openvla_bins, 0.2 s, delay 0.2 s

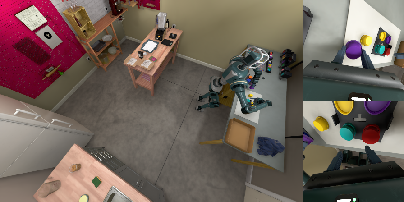R 1404 1 1437, -7 -13 99, -43 90 9, 68. L 1545 -221 1547, 12 84 53, -49 52 -70, 45. Base. Camera 1476, -4 -42 -91

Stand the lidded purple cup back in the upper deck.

134 115 129 155 123 130 159 117 135 120 101 132 127 91 128 128 128
